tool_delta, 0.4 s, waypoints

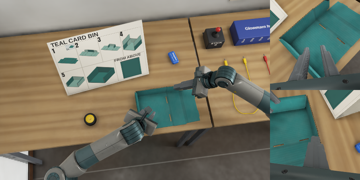R 194 1195 461, -61 78 14, 22 0 98, 0. L 64 1207 344, 29 80 52, 87 0 -49, 28. Base. Camera 2096, 0 94 35, 100 0 0

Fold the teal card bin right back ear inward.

R481551504492502509500 L487510522475498533500 B501500500
